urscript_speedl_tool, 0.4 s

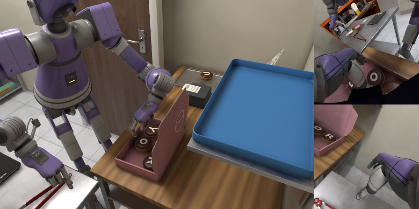R -350 663 462, 0 100 0, 89 0 -46, 58, tips 15 -3 125, 15 97 125, 6 43 74, -10 40 66. L -87 714 746, 1 100 -1, 80 0 59, 85, tips 15 3 124, 24 -96 125, 7 -96 125, -10 -40 66. Base. Camera 818, -3 62 79, 100 4 0

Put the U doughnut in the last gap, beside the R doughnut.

speedl(in_tool([0.000, 0.000, 0.000, 0.00, 0.00, 0.00]), a=5) # right
rq_move(102) # right
set_thumb([0.000, 0.000, 0.000]) # right
set_index([0.000, 0.000, 0.000]) # right
set_middle([0.000, 0.000, 0.000]) # right
set_ring([0.000, 0.000, 0.000]) # right
speedl(in_tool([0.062, 0.185, -0.030, -0.01, 0.00, -1.09]), a=5) # left
rq_move(30) # left
set_thumb([0.000, 0.000, 0.000]) # left
set_index([0.000, 0.000, 0.000]) # left
set_middle([0.000, 0.000, 0.000]) # left
set_ring([0.000, 0.000, 0.000]) # left
set_base([0.000, 0.000, 0.000])
